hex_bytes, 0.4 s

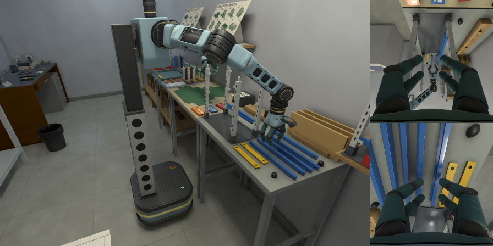R 367 483 729, 0 100 1, -87 0 -49, 28, tips 19 -22 131, 19 22 131, -19 22 131, -19 -22 131. L 160 302 1209, 23 77 -60, 93 0 36, 32, tips 19 24 131, 19 -24 131, -19 -24 131, -19 23 131. Base. Camera 1350, -2 47 88, 100 3 0

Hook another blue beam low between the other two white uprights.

84585B8997E68008D8BF4800800800800800800800800800800800800800800800800800800B71800800800800800800800800800800800800800800800
